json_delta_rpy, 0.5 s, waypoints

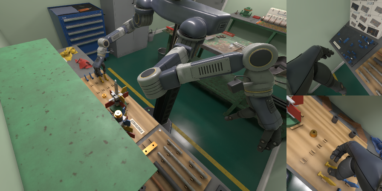R 404 -263 97, -13 12 -98, 90 43 -6, 24, tips 15 27 125, 24 66 125, 6 66 125, -10 40 66, -21 39 60. L 179 619 423, 0 0 -100, 2 -100 0, 96, tips 15 12 123, 21 -106 124, 4 -106 125, -13 -107 122, -28 -104 102. Base. Camera 584 617 791, -38 -56 -74, -87 50 7

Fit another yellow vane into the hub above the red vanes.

{"right": {"position": {"x": 22.3, "y": -47.6, "z": -8.4}, "rotation": {"roll": 9.4, "pitch": 0.5, "yaw": -13.7}, "thumb": {"thumb_x": 0.0, "thumb_y": -0.4, "thumb_z": 0.0}, "index": {"index_x": 0.0, "index_y": 0.7, "index_z": 0.5}, "middle": {"middle_x": 0.0, "middle_y": -0.1, "middle_z": 0.0}, "ring": {"ring_x": -0.1, "ring_y": 0.0, "ring_z": -0.3}, "little": {"little_x": 0.2, "little_y": 0.0, "little_z": 0.1}}, "left": {"position": {"x": -0.3, "y": -0.4, "z": 0.3}}, "base": {"forward": 0.1, "left": 0.0, "turn_left": 0.0}}
